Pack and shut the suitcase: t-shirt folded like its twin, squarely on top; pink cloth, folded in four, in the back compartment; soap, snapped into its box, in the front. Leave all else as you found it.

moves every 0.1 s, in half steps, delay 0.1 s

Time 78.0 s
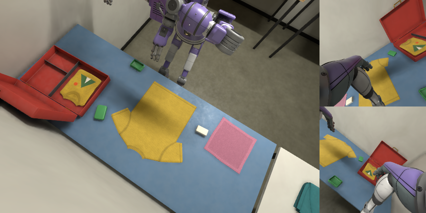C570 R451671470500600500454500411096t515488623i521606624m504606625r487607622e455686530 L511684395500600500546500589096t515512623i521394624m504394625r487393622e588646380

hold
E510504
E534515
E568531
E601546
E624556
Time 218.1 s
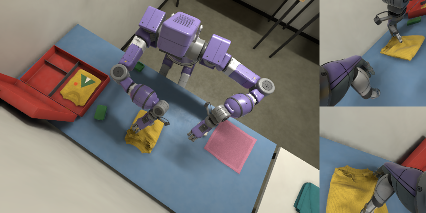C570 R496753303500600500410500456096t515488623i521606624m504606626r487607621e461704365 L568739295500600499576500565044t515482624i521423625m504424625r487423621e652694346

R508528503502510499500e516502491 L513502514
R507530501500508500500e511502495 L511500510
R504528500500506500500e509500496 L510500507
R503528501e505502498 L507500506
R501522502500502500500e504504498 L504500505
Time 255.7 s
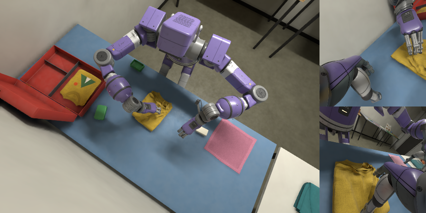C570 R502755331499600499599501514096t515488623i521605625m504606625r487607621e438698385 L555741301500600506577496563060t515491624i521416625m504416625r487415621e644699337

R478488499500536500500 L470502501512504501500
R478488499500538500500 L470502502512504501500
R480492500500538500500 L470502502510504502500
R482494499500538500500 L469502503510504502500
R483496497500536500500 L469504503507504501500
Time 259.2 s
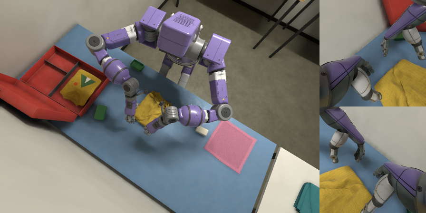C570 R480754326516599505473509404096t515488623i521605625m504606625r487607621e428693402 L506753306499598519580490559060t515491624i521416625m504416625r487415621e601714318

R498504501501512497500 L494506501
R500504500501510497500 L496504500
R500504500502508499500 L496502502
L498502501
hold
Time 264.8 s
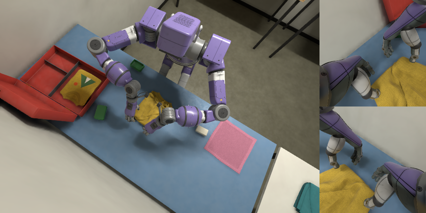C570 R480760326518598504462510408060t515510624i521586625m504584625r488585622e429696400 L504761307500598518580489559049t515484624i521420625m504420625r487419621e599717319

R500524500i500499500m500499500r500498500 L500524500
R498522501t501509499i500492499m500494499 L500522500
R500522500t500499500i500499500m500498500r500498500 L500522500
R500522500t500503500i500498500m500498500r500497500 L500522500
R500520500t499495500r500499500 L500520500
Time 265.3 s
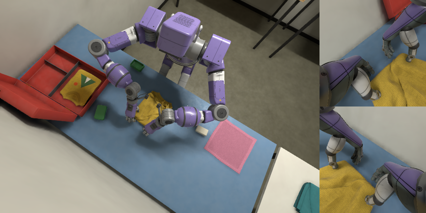C570 R480766326518598504463510408047t516518624i521580625m504581625r488581622e429699400 L504766308500598518580490559052t515487624i521420625m504420625r487419621e599720320

R500516500 L500516500
R500510500r500501500 L500510500
R500506500 L500506500
hold
hold
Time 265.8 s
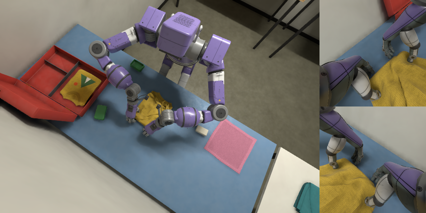C570 R480770326518598504463510408052t515514624i521580625m504580625r488580622e430701400 L504770307499598518580490559052t515487624i521420625m504420625r487419621e599721320

Rt500499501
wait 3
Rt501500500
R500502500 L500502500
R500504500 L500506500
R501506502 L501508502t499500501
R503506501t500499499 L501508502
R503506501 L501508502
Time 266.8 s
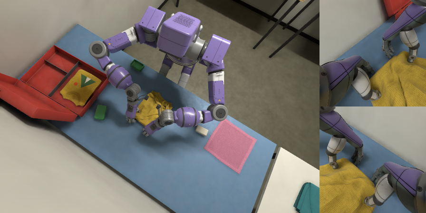C570 R480770326518598504463510408052t515513625i521580625m504580625r488581622e430702400 L504770307499598518580490559052t515487624i521420625m504420625r487419621e599722321

hold
L501508502
R501506502m500501501
Lt500500499
Lm501499501
Rt500500501
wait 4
Rm500502501
hold
Lm500498501
Lm500498502
hold
hold
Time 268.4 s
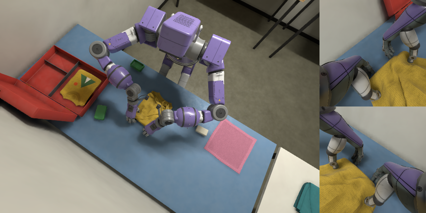C570 R481770326517598503463510408052t515513625i521580625m504580625r488581622e430702400 L504770307499598518580490559052t515487624i521420625m504420625r487419621e599722321

Rt499500499
Lt500499501m500497501
hold
Rm500502502
hold
Lm500497501
Rt500500501
hold
Rm500503501 Lt500500499
hold
hold
Rt501500500m500503500 Lm500496501
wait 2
Rt500499500
Lm500496500
hold
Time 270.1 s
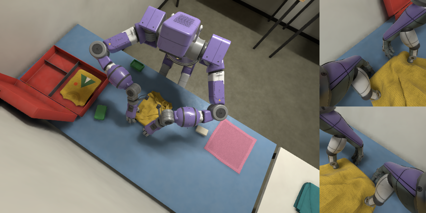C570 R481770326518598503463510408052t515514625i521580625m504580625r488581622e430702400 L504770308499598518580490559052t515487624i521420625m504420625r487419621e599722321

Rm500503501
hold
Lt501500501
Lm500497502
Rt500499499
hold
hold
Rt500499500
hold
Rm500503502 Lm500496501
hold
Rt500500501 Lt500501499
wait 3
Rt500503500i500496500m500497500r500496500 Lt500496500i500504500m500502501r500504500
R501508502t500505500i500495500m500495500r500495500 L503508503t500495500i500505500m500504500r500505500
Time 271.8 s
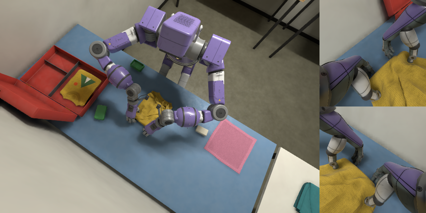C570 R481770326517598503463509408052t515513625i521580625m504580626r488581622e430702400 L504770308499598518580490559052t515487624i521420625m504420625r487419621e599722321

R502508504i500495500m500494500r500495500 Li500505500m500505500r500505500
R503506507t500505500i500495500r500495500 L506508504t500496500i500505500m500505500r500505500
R503506507t500505500i500495500m500495500r500495500 L506508504t500496500i500505500m500505500r500505500
R502506505t500505500i500495500m500495500r500495500 L506508504t500496500i500505500m500505500r500505500
R502506505t500505500i500495500m500495500r500495500 L504508505t500496500i500505500m500504500r500505500
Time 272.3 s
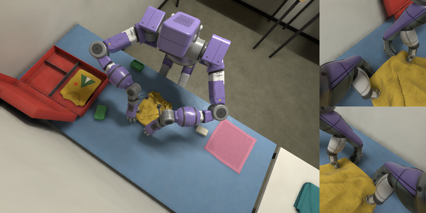C570 R481771327518598503463510408039t515519625i521572625m504573625r488572622e430702400 L505771308499598518580490559041t515482624i521428625m504426625r487427621e600722321

R502506505t500505500i500495500m500495500r500495500 L504506505t500496500i500505500m500504500r500505500
R502506505t500505500i500495500m500495500r500495500 L504506505i500505500m500504501r500505500
R502506505t500506500i500495500m500495500r500495500 L504508505t500496501i500505500m500504501r500505500
R501506506t501506500i500494500m500495500r500495500 L506508504i500505500m500505500r500505500
R501506506t501506500i500494500m500495500r500495500 L506508504t500496501i500506500m500505500r500505500
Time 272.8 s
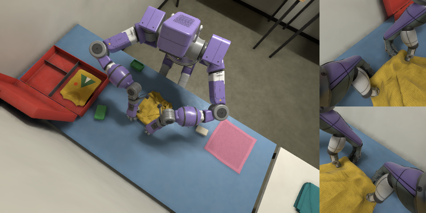C570 R482771328518598504463510408027t514524625i521565626m504566625r488565622e429702401 L505771309499598518580490559030t515478624i521435626m504432626r488435621e601722321

Rt500507500i500494500m500495500r500495500 L506508504t500495500i500506500m500506500r500505500
R502508504t500507500i500493500m500495500r500495500 L506508504t500494500i500506500m500505500r500505500
R502506505t500505500i500493500m500495500r500495500 Lt500494500i500507500m500505500r500505500
Rt500502499i500492499m500494500r500495500 L505508502t500494500i500508499m500506500r500505500
R501508506i500491499m500494500r500495500 L505508502t500493500i500509499m500506500r500505500
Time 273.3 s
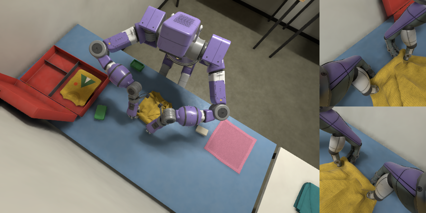C570 R482770329518598504463510408015t515529625i521559627m504560626r488557622e429702401 L506770310499598518580490558018t515473625i521440627m504439626r487442622e602722321

Ri500490498m500493499r500494500 Lt500498499i500510498m500507499r500505500
R500506504i500491498m500493499r500494500 Lm500507499r500505500
R501506502500500500500i500492498m500493499r500494500 L503508501i499506498m500507499r500505500
Ri500496499m500493499 Li499503499m500506499r500505500
Rt500506499i499495499m500498499r500497499 Lm500507499r500504500
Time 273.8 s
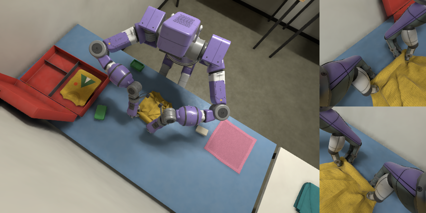C570 R482771329518598504463510408010t515526625i522552626m504552626r487549622e429703401 L507770310499598518580490558011t515473625i522447626m504447626r487450622e602722321

R499508503t502519496i498489496m501495497 Lt500494499i499504499m500502499
Rt503530490i497482492m501492495 Lt501482496i499511496m501505497
Rt504535486i497479490m501490494 Lt503471490i498518493m501508495
Rt504534486m500489494 Lt504467487i498520491m501511494
Ri496479490
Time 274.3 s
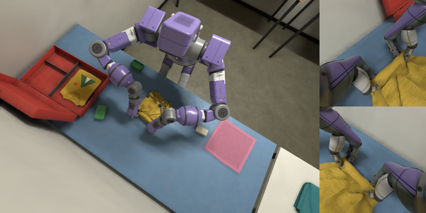C570 R482771329518598504463510408005t515531624i523550626m504551626r487548622e429703402 L507770310499598518580490559004t516468624i523450626m504449626r487453622e602722321

Rt504533486 Lt503470487i496519491
Rt504534486m504489495 Lt503469487m501511495
hold
Li498521490m500512494
Rm499488494
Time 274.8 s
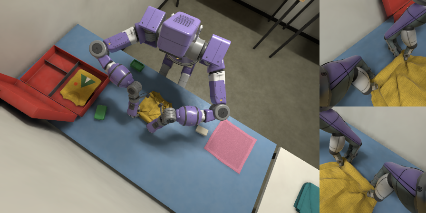C570 R482771329518598504463510408005t515531624i521550625m507551626r487548622e429703402 L507770310499598518580490559003t515467624i520449626m505449626r487453622e602722321

Lt504468487m501512494
hold
R498504501 L504504498
R499498503 L502498499498500501500m501513494
R499488503498500501500 L502490499t503468486
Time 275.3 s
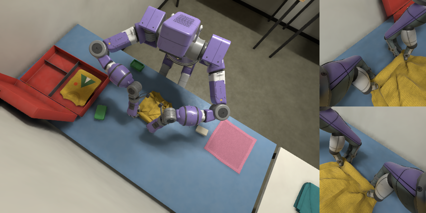C570 R482771329518598504463510408004t515531624i521550625m509550626r487548622e429703402 L507770310499598518580490559003t516467624i522449626m505449626r487453622e602722321

R498478501496500502500 L502480499498500501500
R498468501497500503500 L501468497496500502500
R500462500497500503500 L501460497
R500454500495500504500 L502452499495500504500
R498448501495498504500 L500448500495498504500
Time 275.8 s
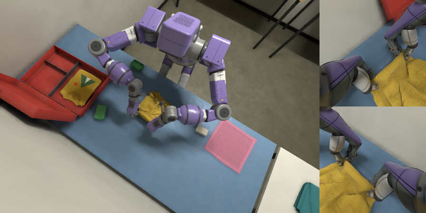C570 R482763329516599501463507407004t515531624i521550625m509550626r487547621e428700402 L507763310498599516580492559003t516467624i522450626m508450627r487453622e603720320

R496444500494496505500e494468507 L498442501494496505500
R491442495492494506500 L496442500492494506500
R489444494492494506500 L495442498490492507500
R485442491490492507500 L493442499490492507500
R485442491490490507500 L491442500490492507500e491476491
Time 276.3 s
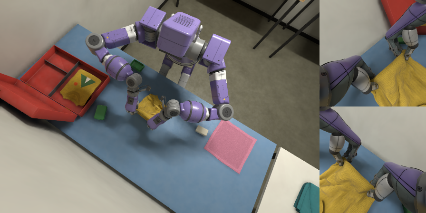C570 R480749328512599495466499406004t516531624i521550625m509551626r487547621e427694404 L506748310492599508578501563003t516467624i522450626m508450627r487453622e604715319

R482442489490490507500 L488444499490492507500e489474490
R482444490490490507500 L488444499490490507500
R481446491490492507500 L488446499490490507500
R481444491490492507500 L487444500490492507500
R481448491490492507500e496474520 L487448500491494504500
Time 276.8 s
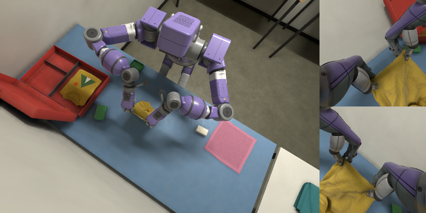C570 R476734326506599487474489404004t516531624i521550625m509551626r487547621e425688409 L503734309485599499572512569003t516467624i522450626m508449627r487453622e601710317

R479446488489492505500 L485446496491492504500
R479448488491492504500 L484446494491492504500
R477446488491494504500 L482448495491494504500
R475448489491494504500 L480450496491496504500
R475450489493494503500 L480450494491496504500
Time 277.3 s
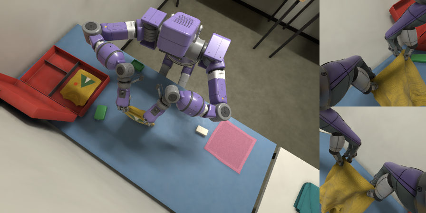C570 R470721322503598479481480404004t516531624i521550625m509551627r487547621e424683414 L498721308482598490567520571003t516467624i522450626m508449627r487453622e594705315

R473448488493494503500 L477448493491494504500e469468494
R473450488491496504500 L476450491493494503500e472466495
R470448487491496504500 L474448492493494503500
R472452486493494503500 L474452492493496503500
R473456488493496503500 L475456494493496503500
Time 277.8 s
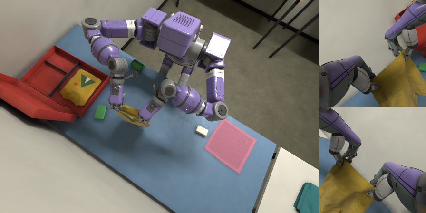C570 R463708319501596472486473405004t516531624i521550626m509551627r487547621e424680417 L492707306479596482563527573002t516467624i522450626m508449627r487453622e586697313

R475464489493496503500 L479464492493496503500
R479470492495496502500 L482470495
R483476492496498502500 L487476495496498502500
R487480495496498502500 L489480496496498502500
R492488497 L492488497496498502500
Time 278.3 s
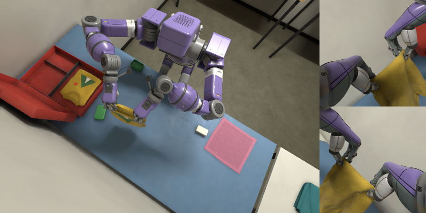C570 R458699316500595468490468406004t516531624i521550626m509551627r487547621e424678419 L487699304478595477560531573002t516467624i522450626m508449627r487453622e580692314

hold
hold
R500500500
hold
hold
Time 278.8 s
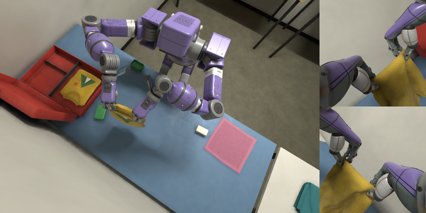C570 R457698316500595467491467406004t516531624i521550626m509551627r487547621e424678419 L486698304478594476560533573002t516467624i522450626m508449627r487453622e578691314

hold
hold
hold
hold
hold
hold
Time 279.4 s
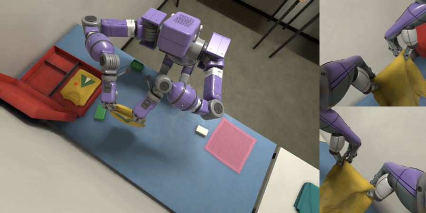C570 R457698316500595467491467406004t516531624i521550626m509551627r487547621e424678419 L486698304478594476560533573002t516467624i522450626m508449627r487453622e578691314

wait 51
R496496495496498502500 L496496495498500501500
R489494490495498502500 L491494491495498502500
R481490482491496504500e501496502 L485490487491496504500
R477486478489496505500 L479486483489496505500
R476484476486496504500 L477484479488496503500
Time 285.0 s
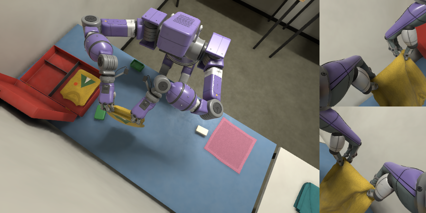C570 R455697313498593463493463407004t516531624i521550626m509551627r487547621e424678419 L484696302476593472558537573002t515467624i522450626m508449627r487453622e577691314

R475484474486494504500 L477484479488496503500
R472486473486494504500 L476486480486496504500
R472484473486494504500 L475484478487494506500
R475484474487496506500 L477484479487494506500e482488504
R475484474487496506500 L477484479487496506500e488488503
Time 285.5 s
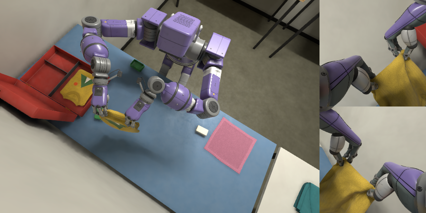C570 R448693306497588453499453412004t516532624i521550626m509551627r487547621e424679419 L478692296474589461553546571002t515466624i522450626m508449628r487453622e572689315

R475484474486494504500 L477486479486496504500
R473486475486494504500 L477486479486496504500
R478490481489496505500 L480490485489496505500
R485492487493498503500 L489490490493498503500
L496496495496498502500
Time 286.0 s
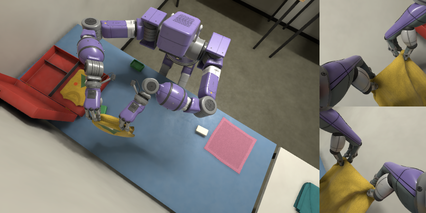C570 R442689300496583444504445417004t516532624i521550626m509551627r487547621e424680417 L472689291473583451549556567002t515466624i522450626m508449628r487453622e568687316

L499498498
R500500500
hold
hold
hold
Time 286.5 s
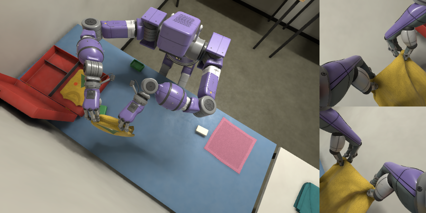C570 R442689299496583444504444417004t516532624i521550626m509551627r487547621e424680417 L472688290473582450548556567002t515466624i522450626m508449628r487453622e567687316

hold
hold
hold
hold
hold
